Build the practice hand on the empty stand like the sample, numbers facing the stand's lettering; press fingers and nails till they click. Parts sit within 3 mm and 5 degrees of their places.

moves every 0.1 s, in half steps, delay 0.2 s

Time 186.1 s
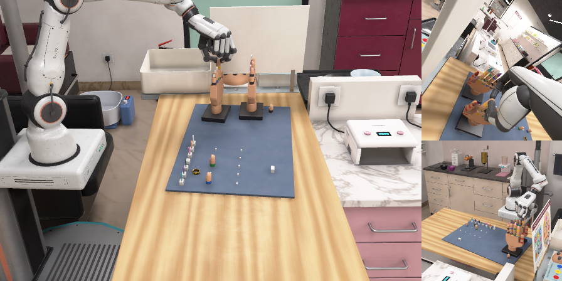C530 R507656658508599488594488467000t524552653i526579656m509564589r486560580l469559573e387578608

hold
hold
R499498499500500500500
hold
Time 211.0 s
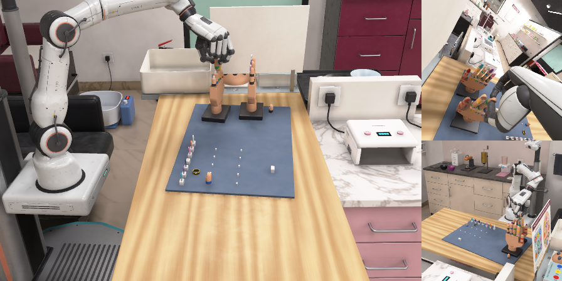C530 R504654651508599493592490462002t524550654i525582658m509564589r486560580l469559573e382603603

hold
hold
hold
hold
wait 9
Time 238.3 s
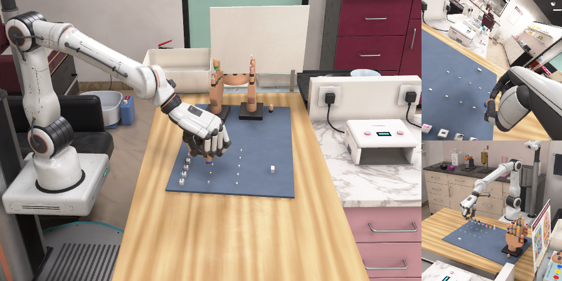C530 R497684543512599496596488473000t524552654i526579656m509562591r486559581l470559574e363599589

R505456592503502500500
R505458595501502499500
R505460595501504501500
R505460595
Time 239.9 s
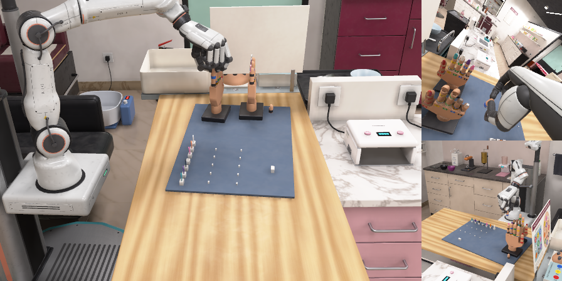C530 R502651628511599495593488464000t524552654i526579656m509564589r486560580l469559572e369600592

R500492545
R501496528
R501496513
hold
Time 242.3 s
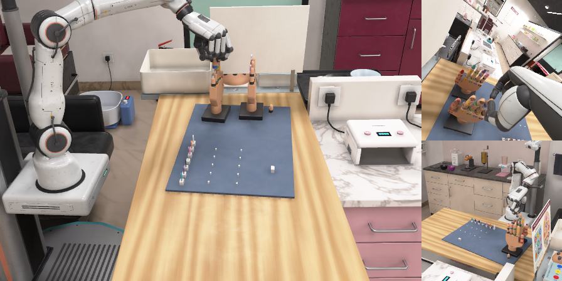C530 R503650644510599496592489463000t524552654i526579656m509564589r486560580l469559572e377601598

R499508499
R497506497
R497504497
R499506499
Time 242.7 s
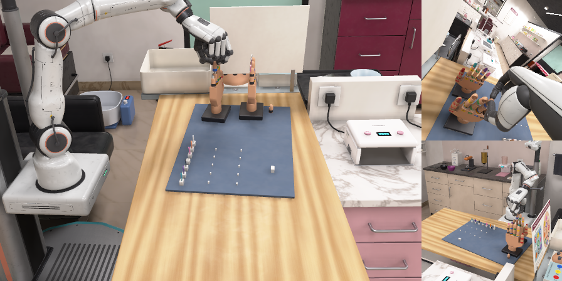C530 R503652644511599495592488463000t524552654i526579656m509564589r486560580l469559572e377601598

R500508497
hold
hold
hold
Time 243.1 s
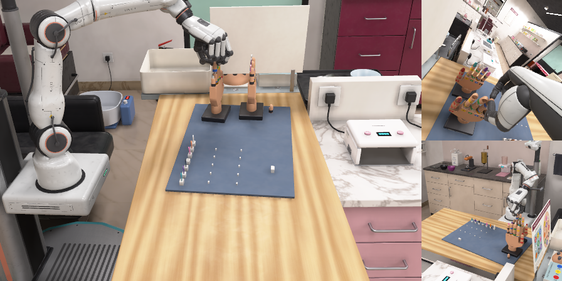C530 R503653644511599495592488463000t524552654i526579656m509564589r486560580l469559572e377601598

R499514499
R499524499
R499532499
R499536499
R500530497
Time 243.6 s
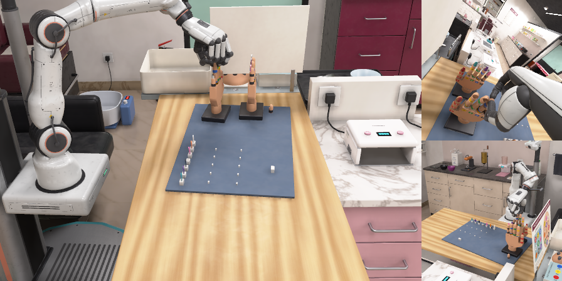C530 R503654644512599496592487463000t524552653i526579656m509564589r486560580l469559572e376601598

R499526499500500503500
R499518499
R500508497
R500502497
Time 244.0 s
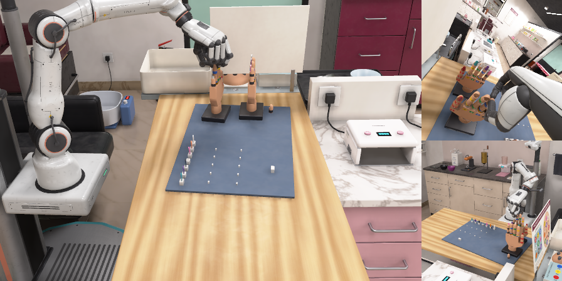C530 R503655644512599496592488464000t524552652i526579655m509564589r486560580l469559572e376601598

R500498497
R499498499
R499498499
hold
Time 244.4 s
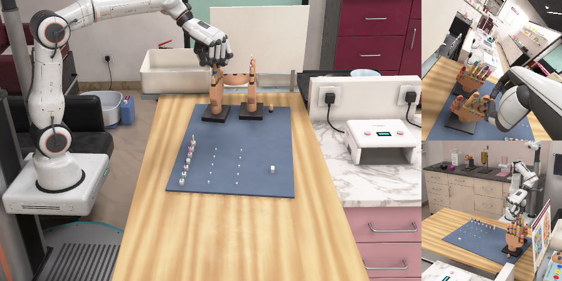C530 R503655644511599496592489463000t524552653i526578656m509564589r486560580l469559572e377601598

hold
Rt501506498i501495498
Rt500500499i500499500
Rt500499500i500501500
Rt500498500i500502500
Rt500498500i500503500
Rt500497500
Rt500491501i498510500m500498506r500500504l501498504
Rt500486501i498513500m500497510r500498505l500498504
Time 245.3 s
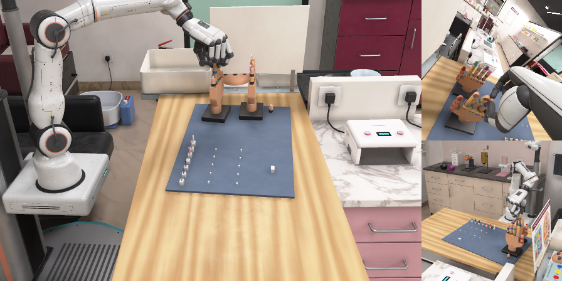C530 R503655644511599496592488463001t524550654i526581656m509564589r486560580l469559572e377601598

Rt500485501m500498511r500496506l501497508
Rt500488501m500500509r500498507l500499505
Rm500501506r500499506l500500504
Rt500503500r500501505l500500502
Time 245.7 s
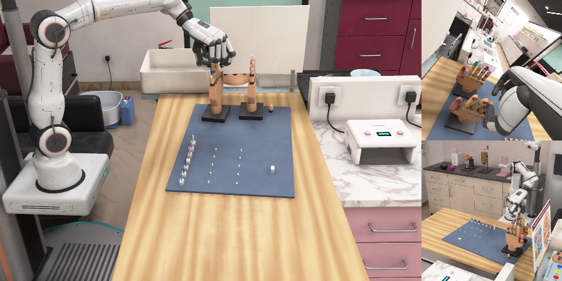C530 R503655644511599496592488463018t524537653i524594656m509561599r486558585l469557577e377601598

R499496499t500507500r500500503l501500502
Rm500500501r500500503l501500502
R497492497l501500502
R497486497l500499502
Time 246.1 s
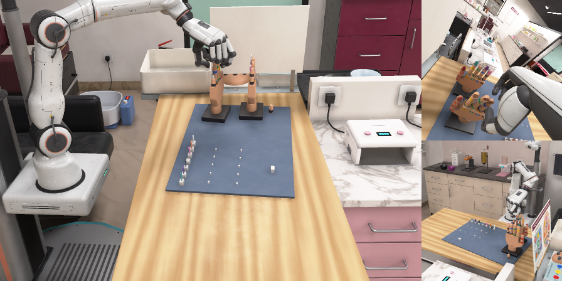C530 R503655644511599496592488463022t524535654i524595656m509562604r486557592l469556582e377601598

R500474494500496500500t500501500
R503464492500490500500
R512464481501482501500
R523478466501474501500
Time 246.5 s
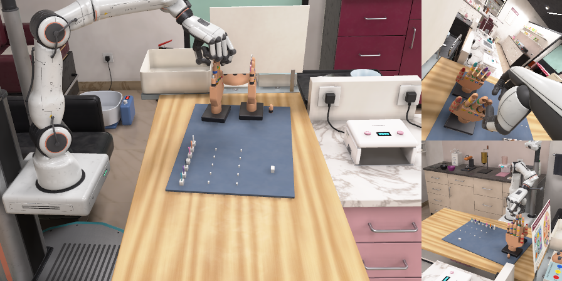C530 R503652644511599495593488465018t524538654i524595656m509562605r486557594l470555584e377601598

R537500451501464504500
R546520440501454504500
R552532438503448503500
R548538443503450500500
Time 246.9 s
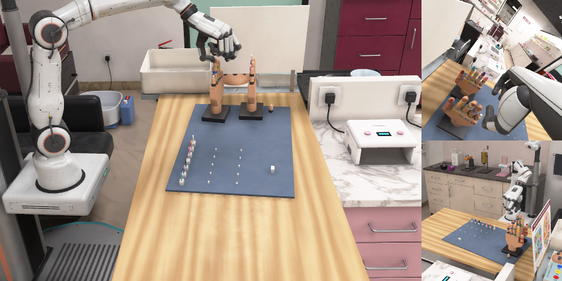C530 R508648638509600497598491483018t524539654i524595656m509562605r486557594l469555585e376601595

R547540450503452500500
R548546454501452501500
R550548457501452501500
R552554462500450503500
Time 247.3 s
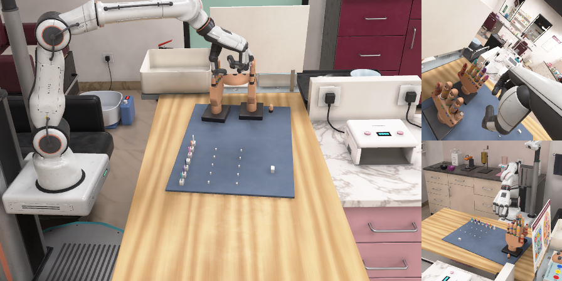C530 R519656626506600500598494521018t524539654i524595656m509562605r486557594l469555585e382602593

R556560466500446503500
R559568476500444503500
R560572489500448503500
R552566504499456501500
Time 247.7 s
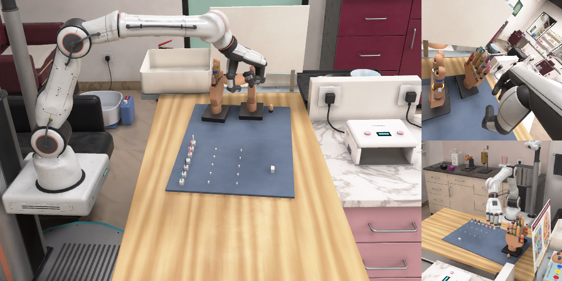C530 R531668618503600501583497556018t524539654i524595656m509562605r486557594l469555585e400608591

R539550519500466500500
R526532523500478500500
R516520518500488500500
R507510510501494499500
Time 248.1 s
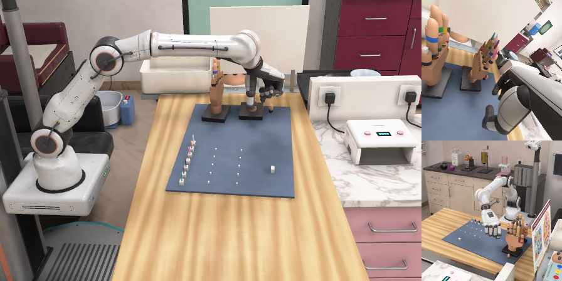C530 R542682618501600500559500581018t524539654i524595656m509562605r486557594l469555585e422622589

R501502504501498499500
hold
hold
hold
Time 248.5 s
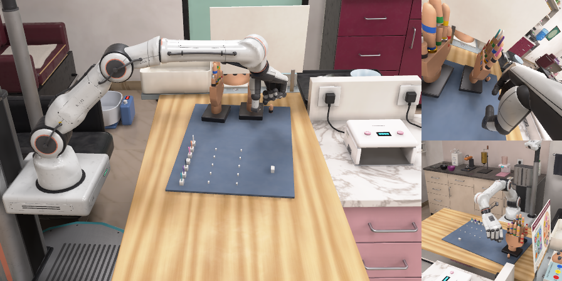C530 R544685621501600500554500584018t524539654i524595656m509562605r486557594l469555585e427626590

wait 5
R499498501
hold
hold
hold
hold
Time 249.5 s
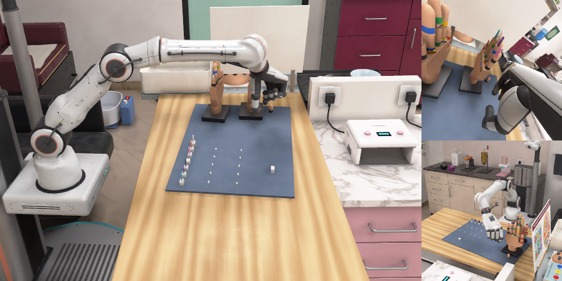C530 R545685622501600500554500584018t524539654i524595656m509562605r486557594l469555585e427626590

Re503496500
Re503490500
R499500499e503484500
Re501478499
Re500472500
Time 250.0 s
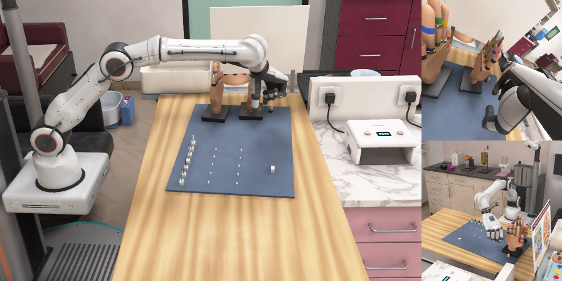C530 R545685622501600500554500584018t524539654i524595656m509562605r486557594l469555585e427625590

Re500468500
Re503466500
Re503464500
Re503464500
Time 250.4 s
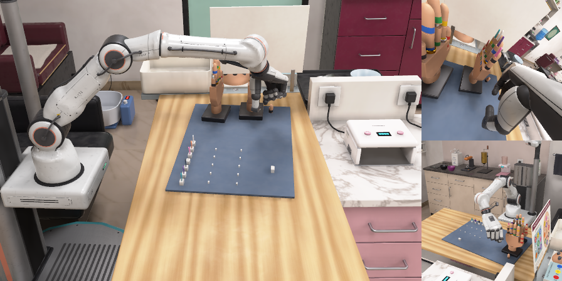C530 R545685622501600500554500584018t524539654i524595656m509562605r486557594l469555585e427619590

Re503466500
Re506466500
Re506466500
Re506466500
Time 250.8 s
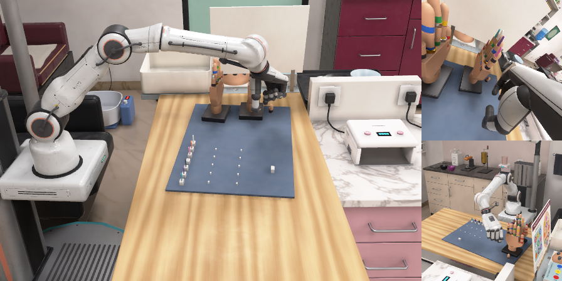C530 R545685621501600500554500584018t524539654i524595656m509562605r486557594l469555585e427611590

Re506468500
Re507468499
Re508468500
Re508468500
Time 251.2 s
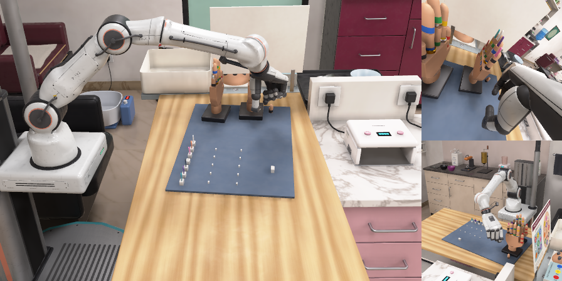C530 R545685622501600500554500584018t524539654i524595656m509562605r486557594l469555585e428604590

R499496499e508470500
Re506478500
Re506486500
R497498500
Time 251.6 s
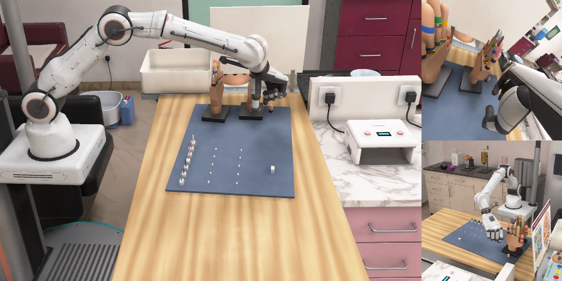C530 R545685621501600500554500584018t524539654i524595656m509562605r486557594l469555585e429597590

hold
hold
hold
hold
R500494506500498500500
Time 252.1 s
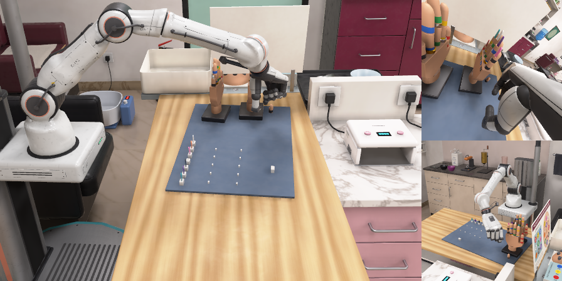C530 R545685622501600500554500584018t524539654i524595656m509562605r486557594l469555585e430595590

R505492514500496500500
R510496529500492497500
R516500542500490497500
R522506561500488494500
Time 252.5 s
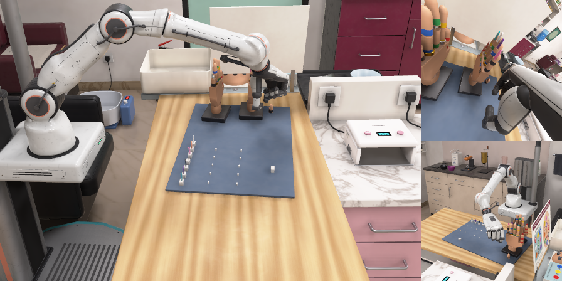C530 R546685624501600500552500585018t524539654i524595656m509562605r486557594l469555585e430596591

R529510574500484494500
R530516578500482494500
R529520574502482493500
R522522561502484493500
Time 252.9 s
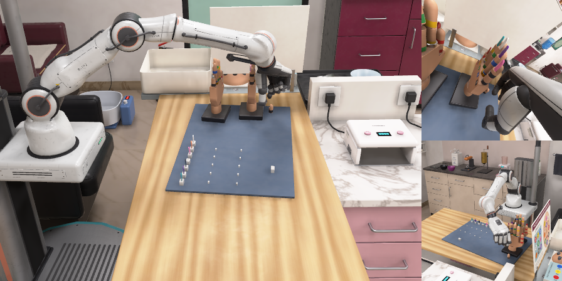C530 R552687638504600500543499591018t524539654i524595656m509562605r486557594l469555585e436604596

R517520543500490494500
R510516526502494496500
R505510512503496497500
R500504503
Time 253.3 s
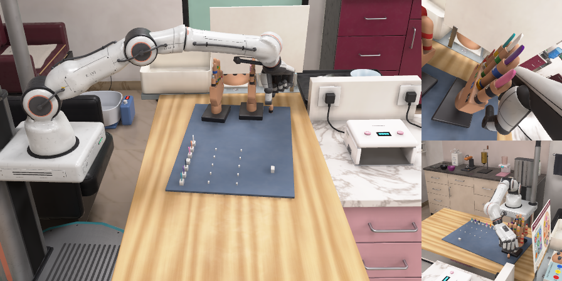C530 R557692650507600500533498594018t524539654i524595656m509562605r486557594l469555585e443618602

R499500501
hold
hold
hold
hold
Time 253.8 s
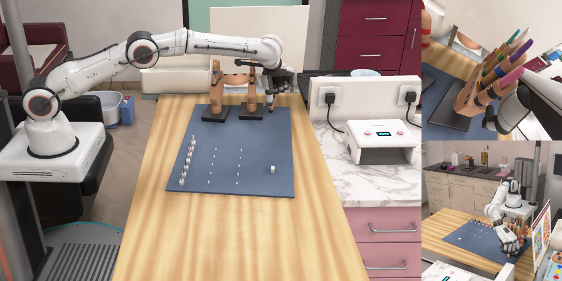C530 R557693652508600501532497595018t524539654i524595656m509562605r486557594l469555585e444620602

hold
R497510497
R497520497
R499522496
R497516497
R497518497
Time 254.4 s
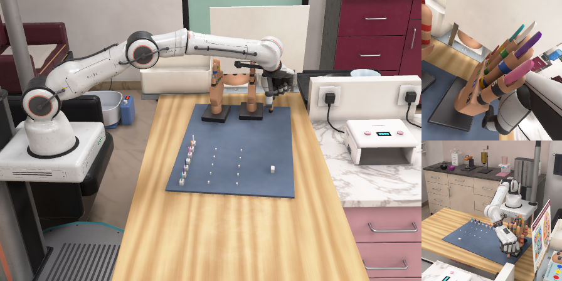C530 R557696651508600501532497595018t524539654i524595656m509562605r486557594l469555585e444621602

R499520499
R499518499
R497512500
hold
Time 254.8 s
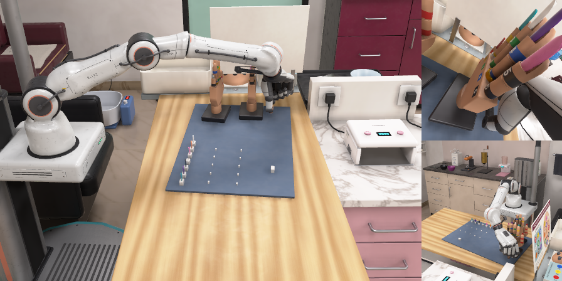C530 R557700651508600501532497595018t524539654i524595656m509562605r486557594l469555585e445622602

R497498497
hold
hold
Rt500502500i500498500
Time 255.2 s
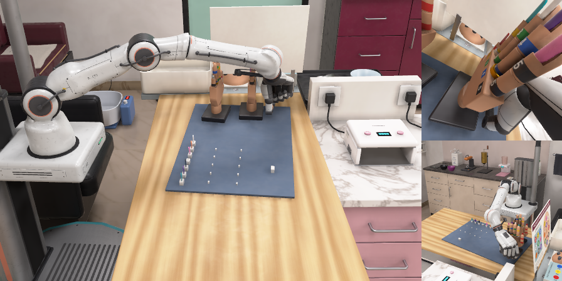C530 R557702651508600501532497595018t524539654i524595656m509562605r486557594l469555585e445622602

Rt500504500i500495500
Rt500504500
Rt500503500i500495500
Rt500502500i500495500
Rt500502500i500495500
